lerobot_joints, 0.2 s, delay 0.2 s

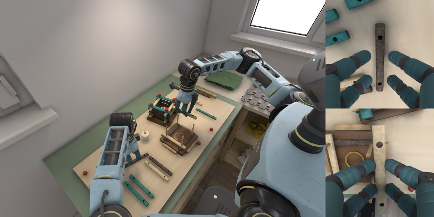R joints 104 34 -91 103 -77 94 -21, 440 -90 154, 0 0 -100, 1 -100 0, 8, tips 19 -11 131, 19 13 131, -19 14 131, -19 -10 131. L joints 96 47 -97 96 -86 87 30, 503 207 69, 0 0 -100, 95 -31 0, 20, tips 18 18 131, 19 -19 132, -19 -18 131, -19 18 131. Torso joints 551. Base. Camera 174 390 681, 47 -56 -69, -77 -64 -1
{"right_j1.pos": 103.9, "right_j2.pos": 33.7, "right_j3.pos": -90.7, "right_j4.pos": 102.9, "right_j5.pos": -77.1, "right_j6.pos": 94.2, "right_j7.pos": -20.7, "right_grip.pos": 7, "right_thumb_x.pos": 18.6, "right_thumb_y.pos": -11.4, "right_thumb_z.pos": 130.8, "right_index_x.pos": 18.6, "right_index_y.pos": 13.0, "right_index_z.pos": 131.1, "right_middle_x.pos": -18.6, "right_middle_y.pos": 14.1, "right_middle_z.pos": 131.3, "right_ring_x.pos": -18.6, "right_ring_y.pos": -10.4, "right_ring_z.pos": 130.9, "left_j1.pos": 95.9, "left_j2.pos": 46.7, "left_j3.pos": -97.2, "left_j4.pos": 95.6, "left_j5.pos": -86.2, "left_j6.pos": 86.5, "left_j7.pos": 30.2, "left_grip.pos": 18, "left_thumb_x.pos": 18.5, "left_thumb_y.pos": 18.0, "left_thumb_z.pos": 131.0, "left_index_x.pos": 18.6, "left_index_y.pos": -18.6, "left_index_z.pos": 131.6, "left_middle_x.pos": -18.6, "left_middle_y.pos": -17.9, "left_middle_z.pos": 131.4, "left_ring_x.pos": -18.6, "left_ring_y.pos": 17.9, "left_ring_z.pos": 131.2, "t1.pos": 550.7, "forward.pos": 0.0, "left.pos": 0.0, "turn_left.pos": 0.0}

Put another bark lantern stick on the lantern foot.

{"right_j1.pos": 103.9, "right_j2.pos": 32.9, "right_j3.pos": -90.7, "right_j4.pos": 104.9, "right_j5.pos": -76.8, "right_j6.pos": 93.7, "right_j7.pos": -16.6, "right_grip.pos": 0, "right_thumb_x.pos": 18.6, "right_thumb_y.pos": 1.8, "right_thumb_z.pos": 125.0, "right_index_x.pos": 18.6, "right_index_y.pos": -8.4, "right_index_z.pos": 121.2, "right_middle_x.pos": -18.6, "right_middle_y.pos": -6.9, "right_middle_z.pos": 121.7, "right_ring_x.pos": -18.6, "right_ring_y.pos": 8.0, "right_ring_z.pos": 122.0, "left_j1.pos": 95.2, "left_j2.pos": 46.2, "left_j3.pos": -97.5, "left_j4.pos": 95.8, "left_j5.pos": -86.8, "left_j6.pos": 85.7, "left_j7.pos": 31.0, "left_grip.pos": 18, "left_thumb_x.pos": 18.5, "left_thumb_y.pos": 18.1, "left_thumb_z.pos": 131.0, "left_index_x.pos": 18.6, "left_index_y.pos": -18.3, "left_index_z.pos": 131.5, "left_middle_x.pos": -18.6, "left_middle_y.pos": -17.2, "left_middle_z.pos": 131.1, "left_ring_x.pos": -18.6, "left_ring_y.pos": 18.0, "left_ring_z.pos": 131.2, "t1.pos": 550.7, "forward.pos": 0.0, "left.pos": 0.0, "turn_left.pos": 0.0}
